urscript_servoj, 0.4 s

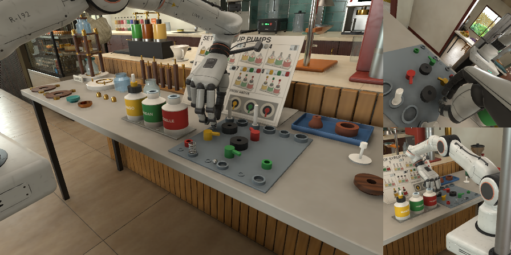R joints 13 64 45 -60 135 114, 647 -190 38, 0 0 -100, -100 -5 0, 26, tips 21 43 177, 33 90 178, 9 90 178, -14 57 94, -31 55 85. Torso joints 478. Base. Camera 19 -576 338, 73 55 -41, 59 -81 -4
servoj([0.2228, 1.1200, 0.7938, -1.0438, 2.3493, 1.9960])
rq_move(207)
set_thumb([0.021, 0.043, 0.177])
set_index([0.033, 0.090, 0.178])
set_middle([0.009, 0.090, 0.178])
set_ring([-0.014, 0.057, 0.094])
set_little([-0.031, 0.055, 0.085])
set_torso([0.478])
set_base([0.000, 0.000, 0.0000])

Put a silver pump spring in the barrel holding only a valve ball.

servoj([0.2227, 1.1145, 0.8028, -1.0363, 2.3402, 2.0032])
rq_move(226)
set_thumb([0.021, 0.050, 0.176])
set_index([0.033, 0.085, 0.178])
set_middle([0.009, 0.085, 0.178])
set_little([-0.030, 0.055, 0.085])
